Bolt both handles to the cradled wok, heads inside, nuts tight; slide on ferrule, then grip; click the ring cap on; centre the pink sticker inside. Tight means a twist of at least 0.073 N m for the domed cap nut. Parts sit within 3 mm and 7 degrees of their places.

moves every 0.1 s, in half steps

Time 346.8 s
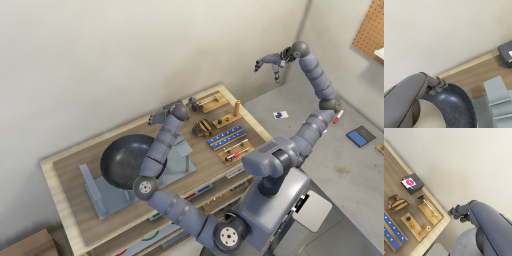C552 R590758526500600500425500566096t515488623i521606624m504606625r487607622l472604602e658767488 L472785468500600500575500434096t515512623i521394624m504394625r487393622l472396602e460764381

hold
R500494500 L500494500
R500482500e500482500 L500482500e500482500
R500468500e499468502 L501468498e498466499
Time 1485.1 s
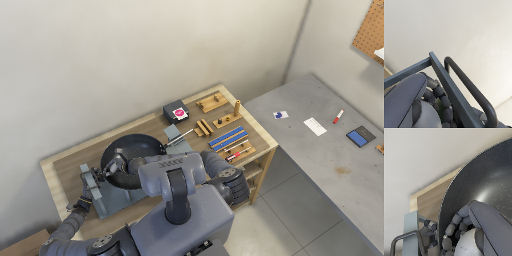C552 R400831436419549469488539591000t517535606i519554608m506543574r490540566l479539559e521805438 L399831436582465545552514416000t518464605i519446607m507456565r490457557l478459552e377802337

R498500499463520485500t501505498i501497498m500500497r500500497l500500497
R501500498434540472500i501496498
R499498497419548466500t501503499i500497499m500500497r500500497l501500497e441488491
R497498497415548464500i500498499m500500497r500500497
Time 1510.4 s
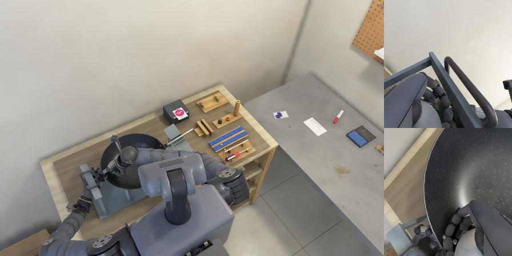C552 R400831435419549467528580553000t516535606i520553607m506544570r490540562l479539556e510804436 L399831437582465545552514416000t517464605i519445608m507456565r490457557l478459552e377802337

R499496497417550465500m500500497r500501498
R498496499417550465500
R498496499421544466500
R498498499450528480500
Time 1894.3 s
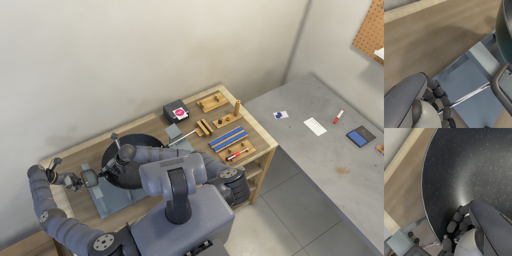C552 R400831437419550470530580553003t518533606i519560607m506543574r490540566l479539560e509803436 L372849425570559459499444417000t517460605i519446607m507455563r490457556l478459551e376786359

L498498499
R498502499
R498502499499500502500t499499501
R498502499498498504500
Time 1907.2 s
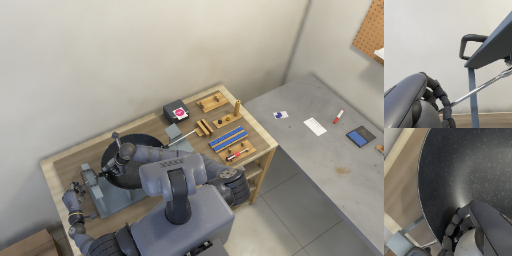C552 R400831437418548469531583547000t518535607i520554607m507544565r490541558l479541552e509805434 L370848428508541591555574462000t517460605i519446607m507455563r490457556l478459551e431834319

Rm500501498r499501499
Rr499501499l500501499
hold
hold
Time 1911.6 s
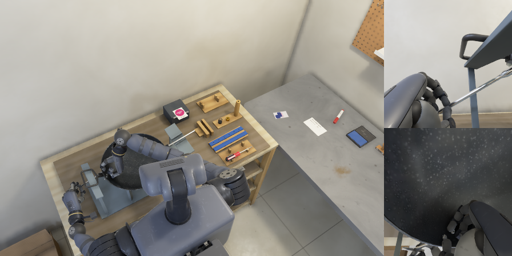C552 R400830436418548468555582483005t517533607i518563608m506543574r490540566l479539560e499802431 L370848428508541591555574462000t517460605i519446607m507455563r490457556l478459551e431834319

R499502502534480513500i500499499 L498500499
R499504506569462527500t500502498i500496498m500500499r500500499l500500499 L496502498
R502502505585454531500t501505497i501494497m500500497r500500497l501500497 L495502498
R503500503585452531500t500499500i500500501m500500501r500500501l501500500e559512520 L495502498
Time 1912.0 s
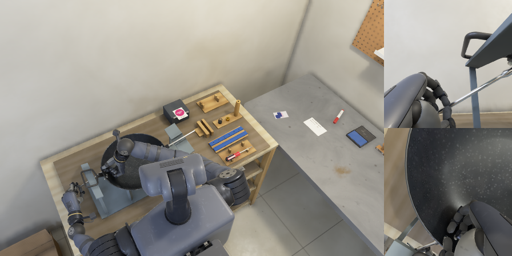C552 R400830437418548469536585538001t518535605i519559606m506543572r490540564l479539558e506804433 L369848428508541591555574462000t517460605i519446607m507455563r490457556l478459551e431834319

R501502503585452531500t500501500i500499500m500500501r500500501 L491504496
R503500503578456531500t500498502i500502502m500500502r500500502 L487508494
R506496501548472520500i500501500 L485508493
R511496500 L486508492496500498500i509528466
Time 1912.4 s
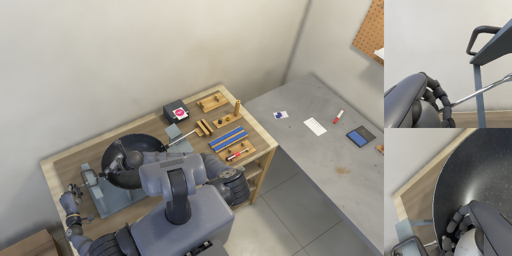C552 R401830437418548469506562578003t518534606i518561608m506543574r490540566l479539560e517807436 L367850426508542591555574461000t517460605i519446607m507455563r490457556l478459551e430834319

R510496498502494501500e513492510 L494506484486504492500
R512498492503488497500 L504506476473506486500
R513498486503484497500 L511502470468508483500i508528468
R515498482503482497500 L516500470469508482500
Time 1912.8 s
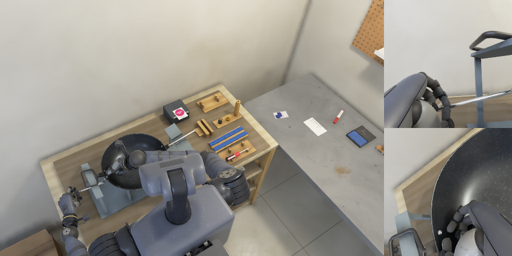C552 R404830435422550463500560580003t518534607i518561608m506543574r490540566l479539560e520805438 L368852421517557580560559446000t515459605i519446606m507455563r490457556l478459551e418830305

R514498489503484497500 L514498478474506484500
R510498493503488497500 L510498483481504489500
R507500494501492498500 L511494494486506492500
R507500494501494498500 L509498491486506492500e375390501
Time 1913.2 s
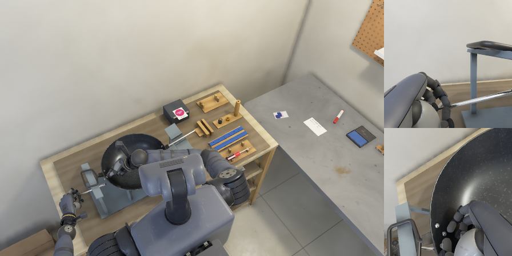C552 R406830433426552457494559581003t518534607i518561608m506543574r490540566l479539560e523804439 L371851418525566571562546436000t515459605i519446606m507455563r490457556l478459551e389812293

R507500494503492499500 L501502483484502491500e400398508
R507500494503492499500 L499502478484502491500e432418509
R509498491503490499500 L510500478479506488500e440418517
R509498489503488499500 L512498474472508485500e439406523
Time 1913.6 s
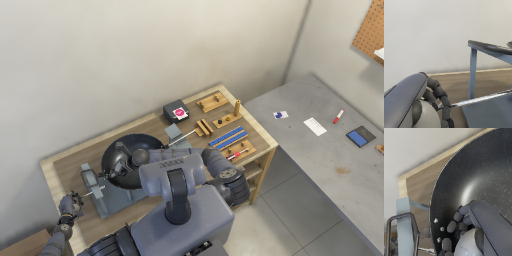C552 R408830431430553453489557582003t518534607i518561608m506543574r490540566l479539560e524803440 L372852413532573561563532429000t515459605i519446606m507455563r490457556l478459551e371792295

R508498493503490499500 L509500475472508485500e449412525
R505500498 L506500481475508487500e464432526
R503500499 L506500487479508488500e472444527
L506498492482508487500e477450531
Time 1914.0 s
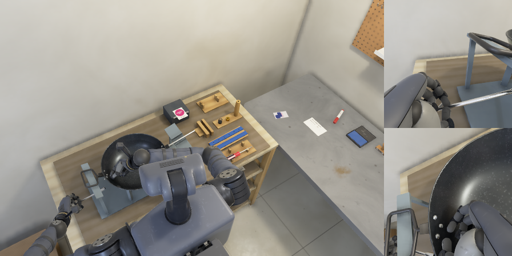C552 R409830430431554452487556582003t518534607i518561608m506543574r490540566l479539560e525802441 L374852409542579545561513422000t515459605i519446606m507455563r490457556l478459551e363776300

L505498494483508488500e477444536
L504498495482510487500
L501500498480512486500
L497500501478514486500
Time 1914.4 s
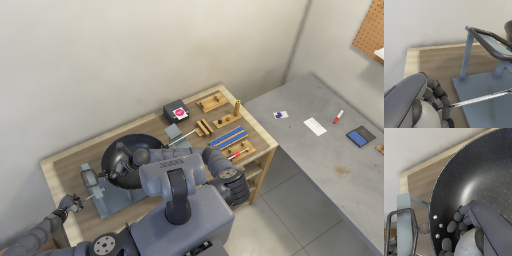C552 R409830430431554452487556582003t518534607i518561608m506543574r490540566l479539560e525802441 L375852407553579531555496417000t515459605i519446606m507455563r490457556l478459551e358764310

L497500501476516485500
L497498501476516485500
L499498502468520479500e500470568
L498500504459528470500t507477485i508528469
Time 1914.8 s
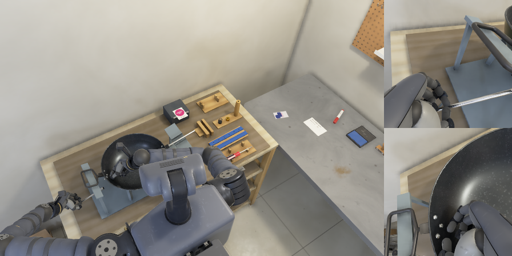C552 R409830430431554452487556582003t518534607i518561608m506543574r490540566l479539560e525802441 L375852407567574506540470414000t515459605i519446606m507455563r490457556l478459551e357755323

L498502504455530469500e510514579
L501500503459526470500e513532567
L501500498473516481500
L503498499490508493500
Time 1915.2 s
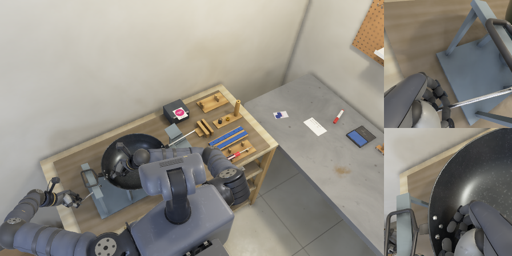C552 R409830430431554452487556582003t518534607i518561608m506543574r490540566l479539560e525802441 L375852406578559478520444420000t515459605i519446606m507455563r490457556l478459551e359759338

hold
hold
hold
Le498514484
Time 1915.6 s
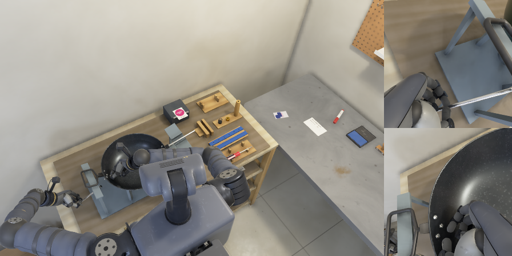C552 R409830430431554452487556582003t518534607i518561608m506543574r490540566l479539560e525802441 L376851406577559477519444420000t515459605i519446606m507455563r490457556l478459551e359759339

Le497526477
Le499528473
Le500530476
Le502532477
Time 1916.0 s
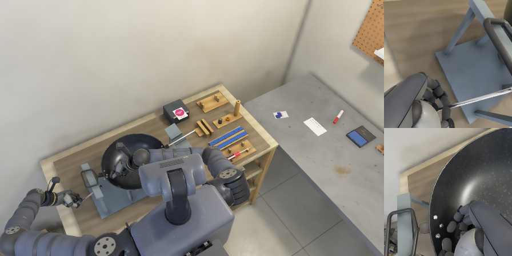C552 R409830430431554452487556582003t518534607i518561608m506543574r490540566l479539560e525802441 L376851406577559477519444419000t515459605i519446606m507455563r490457556l478459551e359765334

Le503534479
Le504536482
Li508528470e505532478
Le506534481
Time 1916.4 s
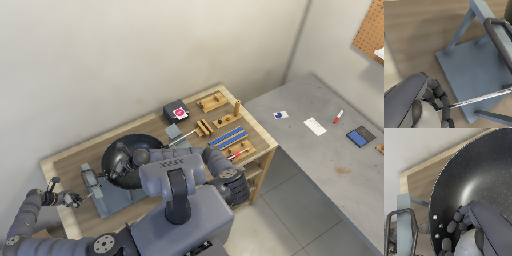C552 R409830430431554452487556582003t518534607i518561608m506543574r490540566l479539560e525802441 L376851406577559477519444420000t515459605i519446606m507455563r490457556l478459551e360772329

Le507534484
Le509532484
Le511534485
Le514538489
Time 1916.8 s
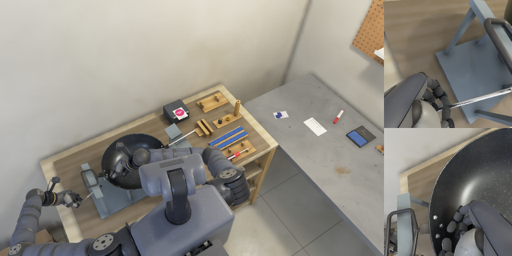C552 R409830430431554452487556582003t518534607i518561608m506543574r490540566l479539560e525802441 L376851406577559477519444420000t515459605i519446606m507455563r490457556l478459551e362780326

Le515540491
Le515538491
Le516538494
Le520538496
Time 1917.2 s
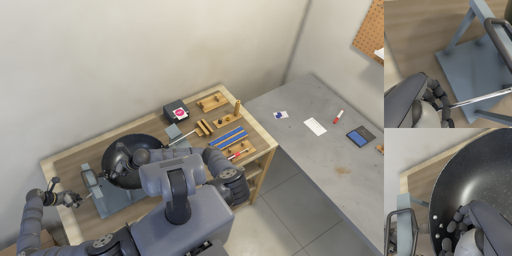C552 R409830430431554452487556582003t518534607i518561608m506543574r490540566l479539560e525802441 L376851406577559477519444420000t515459605i519446606m507455563r490457556l478459551e365788324

Le521538496
Le522540499
Lt508477485i508528471e525542503
Le521532503
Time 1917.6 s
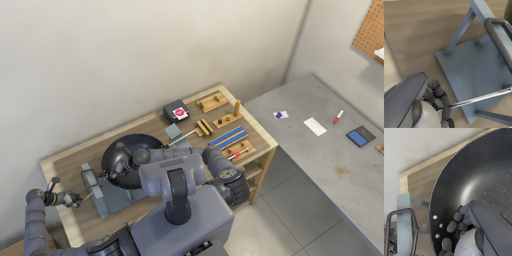C552 R409830430431554452487556582003t518534607i518561608m506543574r490540566l479539560e525802441 L376851406578559477519444420000t516459605i519446606m507455563r490457556l478459551e370797323

hold
L500498500
hold
hold
R498500499491504496500 L500500500494500499500
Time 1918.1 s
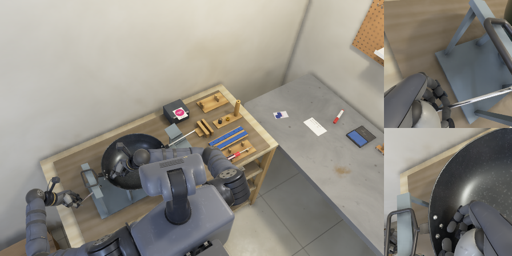C552 R409830430431554452487556582003t518534607i518561608m506543574r490540566l479539560e525802441 L376851406577559477519444420000t516459605i519446606m507455563r490457556l478459551e371799324

R496500500483510490500 L500500500487498499500
R496500500479516488500 L500500500484498497500
R495500498477518487500 L500500500481498498500
R495500498475516487500 L500500500481498498500
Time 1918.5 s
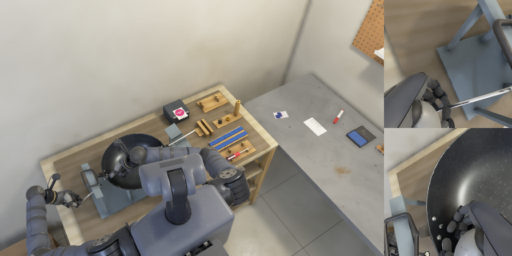C552 R408830430431552451500568573003t518534607i518561608m506543574r490540566l479539560e521802440 L376851406579555472519434427000t516459605i519446606m507455563r490457556l478459551e371798328

R494498499473516486500 L502498501481498498500t508476484
R494500499473518486500e476492500 L502498501479498497500
R496500500475518487500 L501498503478498499500
R496500498479514488500 L501498503481498498500
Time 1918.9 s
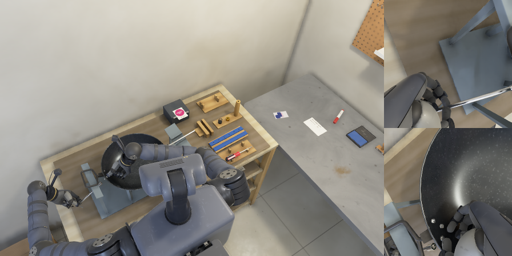C552 R406830430429550450516580557003t518534607i518561608m506543574r490540566l479539560e515801440 L376851406580549465519424438000t516459605i519446606m507455563r490457556l478459551e371796334

R496500498482512492500 L502496501483498499500
R495500498 L504494502
R495502496496502498500 L506494505
R497502497 L507496503
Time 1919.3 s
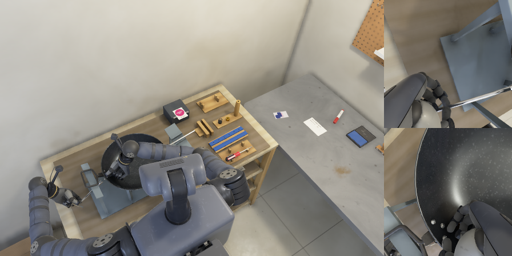C552 R405830429428548450522584549003t518534607i518561608m506543574r490540566l479539560e513801439 L377850406581545462519419444000t516459605i519446606m507455563r490457556l478459551e372796337

R497502497 L505496502
R497502497
R497502497 L502498501
hold
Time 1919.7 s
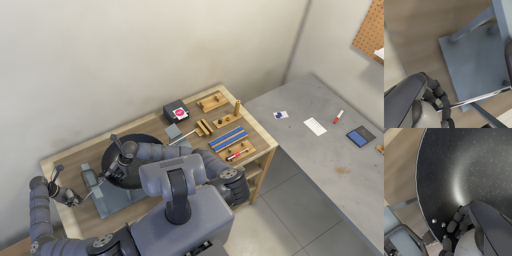C552 R405830429429548449522584549003t518534607i518561608m506543574r490540566l479539560e512802438 L377849407581546462519419444000t516459605i519446606m507455563r490457556l478459551e372796337

hold
R500500500 L500500500498500499500
hold
hold
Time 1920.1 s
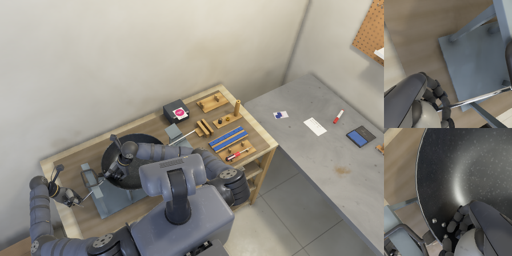C552 R405830429429548449522584549003t518534607i518561608m506543574r490540566l479539560e512802438 L377850407581545462519419445000t516459605i519446606m507455563r490457556l478459551e372796338

R500500500 L500498500503502499500
R498500499 L502496501505502498500
L504496502505502498500
L503496503
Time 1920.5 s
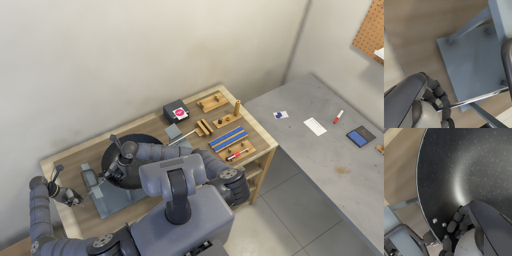C552 R404831428429548449522584549003t518534606i518561607m506543574r490540566l479539560e512802438 L378849407581545462518420443000t516459605i519446606m507455563r490457556l478459551e372796338

L503498503
L504498502t509476483i508527472
hold
hold
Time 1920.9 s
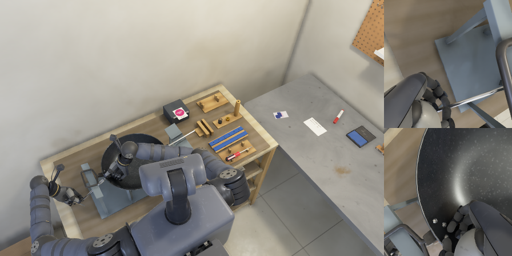C552 R404831429429548449522584549003t518534606i518561607m506543574r490540566l479539560e512802438 L378849408581545462517420442000t517460605i519446606m507455563r490457556l478459551e372796338

hold
L498500499
Rt500499500 L496502498502498501500
L497500497506496505500t503476484
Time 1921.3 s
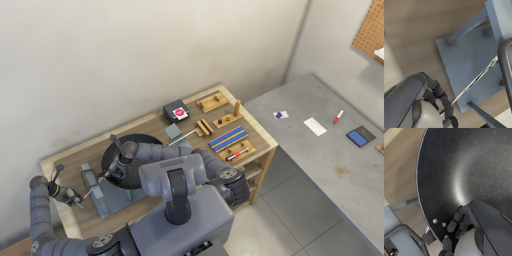C552 R404831429429548449522584549003t518534606i518561607m506543574r490540566l479539560e512802438 L378849407581546462518420442000t522459605i519446606m507455563r490457556l478459551e372796337

L500500496514494508500
L500500496521490512500
L501500498525488513500
L501500498524488515500
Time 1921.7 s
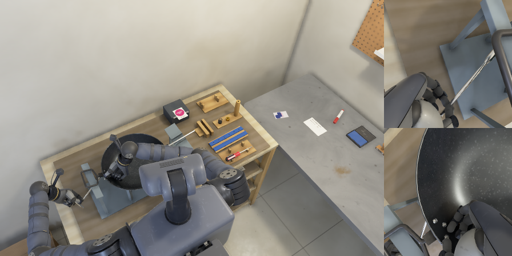C552 R404831428429548449522584549004t518533606i518561607m506543574r490540566l479539560e512802438 L378850407578557475528431433000t522459605i519446607m507455563r490457556l478459551e371797327

L501500498524488515500
L501498498527488514500
L501498498527488514500
L501500498524486515500
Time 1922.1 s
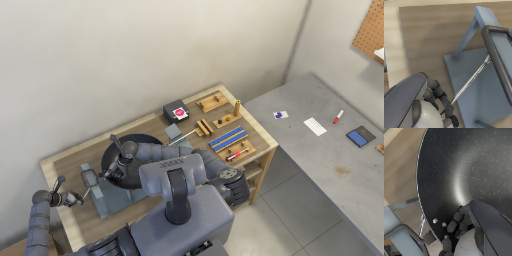C552 R404831429429548449522584549004t518533606i518561607m506543574r490540566l479539560e512802438 L377850408573568493542448425000t522459605i519446607m507455563r490457556l478459551e370797314

L501500498524488515500t501477484
L501498498523490513500
L501498498519490511500
hold
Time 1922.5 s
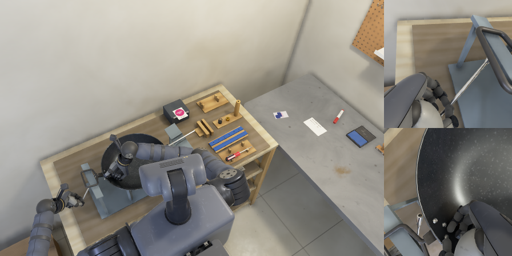C552 R404831428429548449522584549004t518533606i518561607m506543574r490540566l479539560e512802438 L377850408565575511553466422000t522459605i519446607m507455563r490457556l478459551e371797304

L502500501504498502500
hold
hold
L498500499503506499500t500477484i508528471
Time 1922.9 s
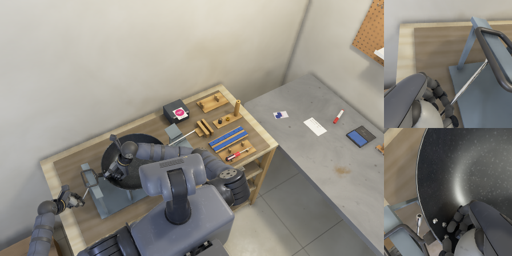C552 R404831429429548449522584549004t518533606i518561607m506543574r490540566l479539560e512802438 L377850408564576512554467422000t522459605i519446607m507455563r490457556l478459551e372797304

L496500498506512501500
L495502498510516502500
L496502498510516502500
L496502498510518502500
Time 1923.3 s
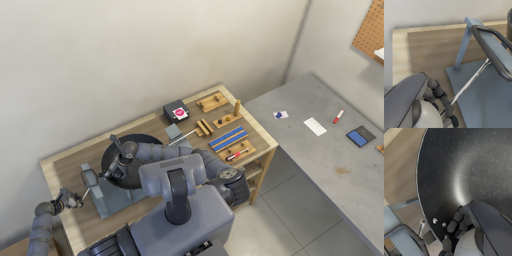C552 R404831428429548449522584549004t518533606i518561607m506543574r490540566l479539560e512802438 L376851408565576510545473415000t522459605i519446607m507455563r490457556l478459551e372797304

L497502497510518502500
L496502498510518502500
L496502498510518502500
L495502498509518504500
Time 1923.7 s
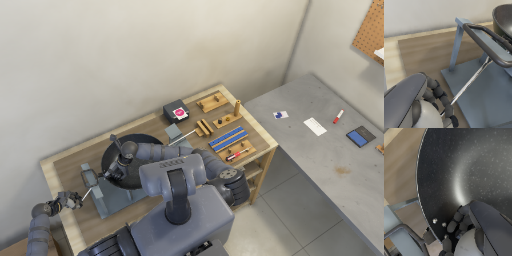C552 R404831428429548449522584549004t518533606i518561607m506543574r490540566l479539560e512802438 L376851407564576507533480408000t522459605i519446607m507455563r490457556l478459551e373799305

L495502498509518504500t499478484
L496502498510518502500
L496502498510516502500
L500500500508514501500
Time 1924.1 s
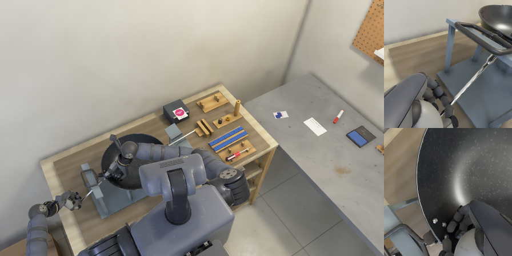C552 R404831429429548449522584549004t518533606i518561607m506543574r490540566l479539560e512802438 L375852407563578504521487403000t522459605i519446607m507455563r490457556l478459551e373800307

L502498501506510501500
L503496503
L505496504
L506496505
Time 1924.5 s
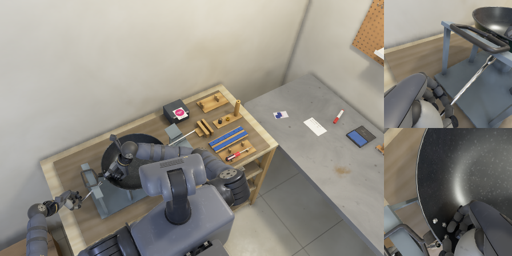C552 R404831429429548449522584549004t518533606i518561607m506543574r490540566l479539560e512802438 L375852407563578503517490402000t522459605i519446607m507455563r490457556l478459551e374801308

L507496503
hold
L502498501
hold
Lt498478484i508529470
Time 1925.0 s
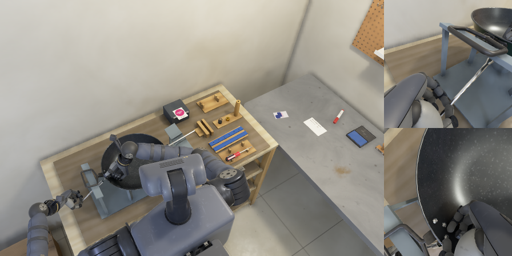C552 R404831428429548449522584549004t518533606i518561607m506543574r490540566l479539560e512802438 L376851408563578503517490402000t522459605i519446607m507455563r490457556l478459551e374801308

hold
Le512514503
Le527534508
Le538546513
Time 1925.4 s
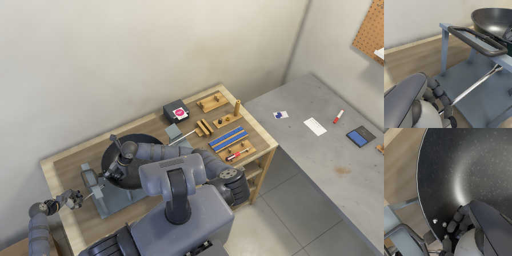C552 R404830428429548449522584549004t518533606i518561607m506543574r490540566l479539560e512801438 L376851408563578503517490402000t520459605i519445607m507455563r490457556l478459551e377804309

Le541550516
Le543548522
Le547546528
Le549542533
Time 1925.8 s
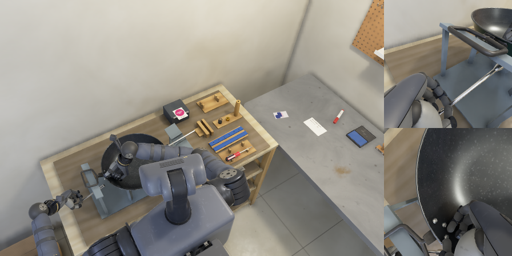C552 R404830429429548449522584549004t518533606i518561607m506543574r490540566l479539560e512801438 L376851408563578503517490402000t520459605i519445607m507455563r490457556l478459551e386815313

Le547540537
Le547536541
Le537524534
hold
